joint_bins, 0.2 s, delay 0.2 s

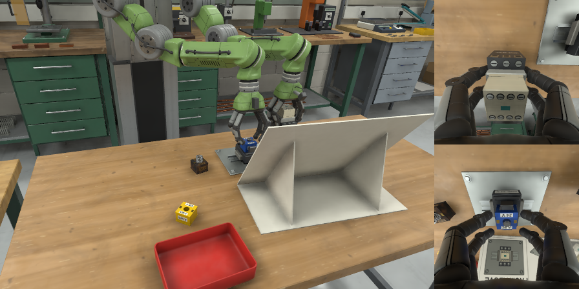R joints -45 32 4 59 137 105 108, 510 167 80, 22 -2 -98, 11 99 0, 47, tips 18 -31 146, 18 32 146, -18 31 146, -18 -32 146. L joints 21 -13 51 62 43 -124 104, 455 346 82, 0 0 -100, -14 -99 0, 49, tips 18 31 146, 18 -34 146, -18 -34 146, -18 31 146. Torso joints 807. Base. Camera 1198 -315 536, -76 41 -50, 45 89 4

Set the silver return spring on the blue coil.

140 107 139 150 125 141 100 102 128 128 128 128 128 128 128 128 128 128 128 128 128 128 128 128 128 128 128 69 128 128 128 128 128 128 128 128 128 128 128 128 128 128 128 128
